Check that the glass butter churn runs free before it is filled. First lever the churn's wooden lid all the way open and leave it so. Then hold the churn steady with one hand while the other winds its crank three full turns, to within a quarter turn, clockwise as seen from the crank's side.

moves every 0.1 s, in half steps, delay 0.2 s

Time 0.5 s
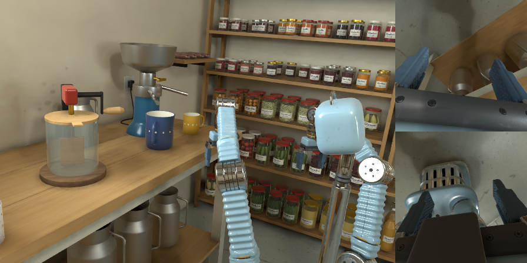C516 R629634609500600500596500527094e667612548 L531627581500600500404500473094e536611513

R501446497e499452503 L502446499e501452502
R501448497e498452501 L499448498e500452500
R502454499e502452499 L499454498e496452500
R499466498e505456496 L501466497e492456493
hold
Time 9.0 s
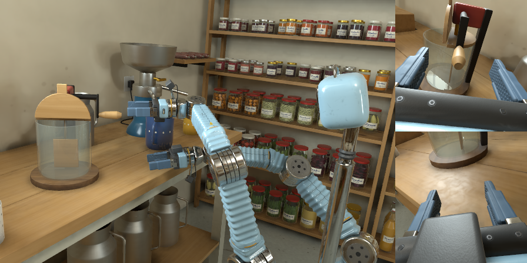C516 R464620552404514476476500597070e600622563 L446571550402504483483500598094e529593488

hold
hold
R502496499
R504492498
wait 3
L479506492500498500460
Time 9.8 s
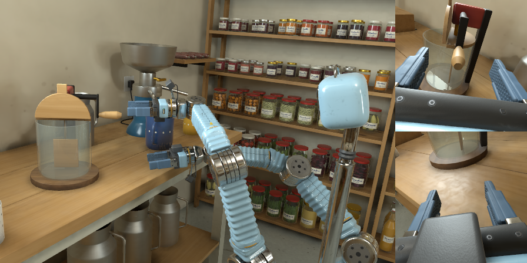C516 R464619552404514477477500597070e600622563 L446571550402504483483500599094e529593488

L457516487501498502460
L441524485501498502460
L443524486
L447518489
L453512488
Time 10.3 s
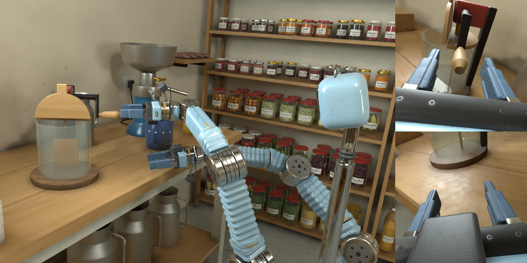C516 R464619552404514477476500597070e600622563 L438574548402503482482500598057e528594489

L458506490
L465502490
L480500494
hold
hold
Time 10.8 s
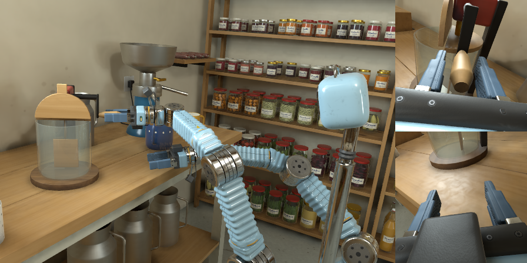C516 R464619552404514477476500597070e601622563 L426578546402503482482500598046e526595491

hold
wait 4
L504496500500500500460
L504496500500500500460
L502496499500500500460
L502496499500500500468
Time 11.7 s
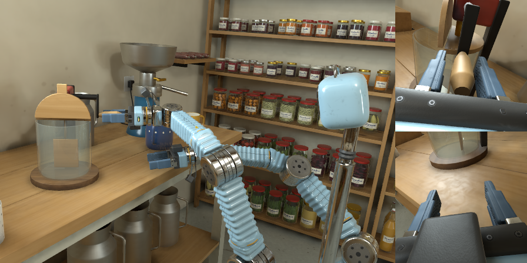C516 R464619552404514477476500597070e601622563 L426578546402503482482500598039e526595491

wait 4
L509496500
L521496503
L542496510
L566496519
L584492526
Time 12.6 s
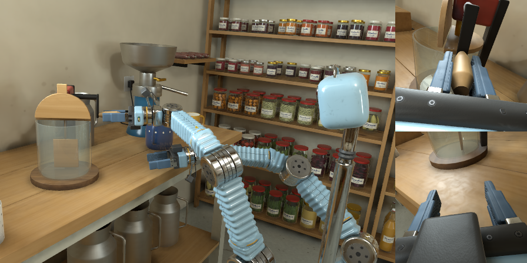C516 R464619552404514477476500597070e600622563 L426578546402504482482500598027e526594491

L585494527
L579494524
L581494525
L585492527
L583494528
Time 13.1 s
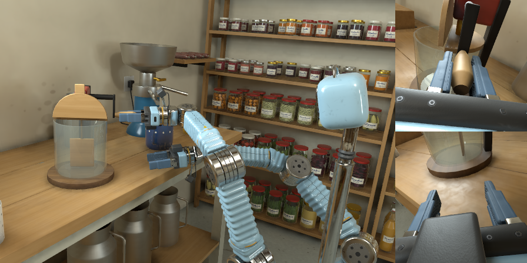C516 R464619552404514477476500597070e601622563 L440578550402504481481500598028e528594489

L577494524
L584494526
L576494523
L566492519
L543494513
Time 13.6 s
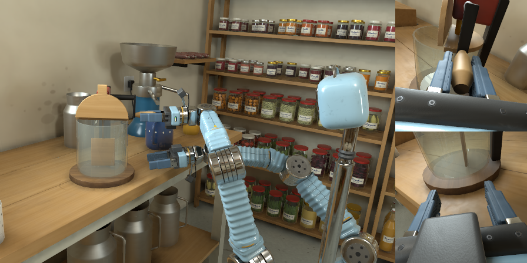C516 R464619552404514477476500597070e601622563 L457578556402504481481500598028e529593490

L518494505
L510494502
L507494501
hold
hold
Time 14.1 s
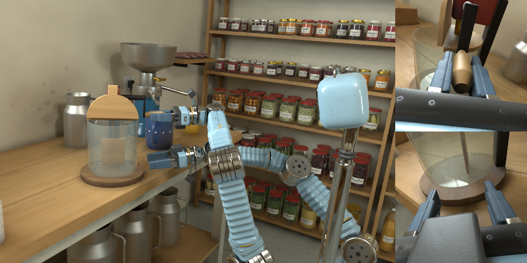C516 R464619552404514477476500597070e601622563 L464578558402504481481500598028e529593491

R481498491 L505494502500502500506
R460500485502498499500 L504494500
R454508481
R466514487
R481520491
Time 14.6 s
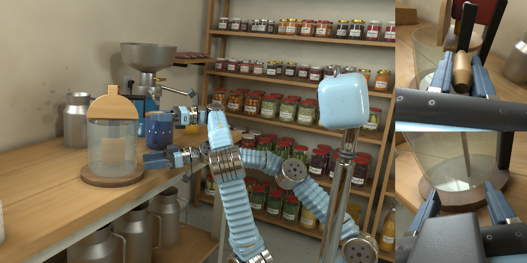C516 R459620551404514476476500597070e596625560 L464578558402504481481500598028e529593491

R494524496
R502524499
R504532498
R501534497
hold
